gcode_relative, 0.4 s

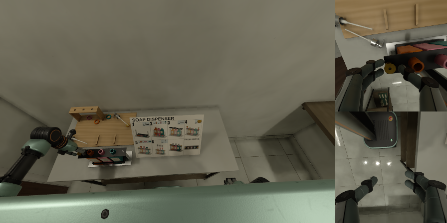R 129 -303 958, 0 0 -100, 100 0 0, 59, tips 0 -39 145, 12 38 146, -12 38 146. L 359 470 966, 0 0 -100, -18 -98 0, 30, tips 0 24 145, 12 -23 147, -12 -23 146. Base. Camera 122 -3 1685, 56 -3 -83, -5 -100 0

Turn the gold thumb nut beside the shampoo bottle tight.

T1 G91 G1 X0.0 Y0.0 Z0.0 A0.0 B0.0 C0.0 S60.1
T2 G91 G1 X1.3 Y0.4 Z-0.3 A0.0 B-0.1 C45.0 S30.0
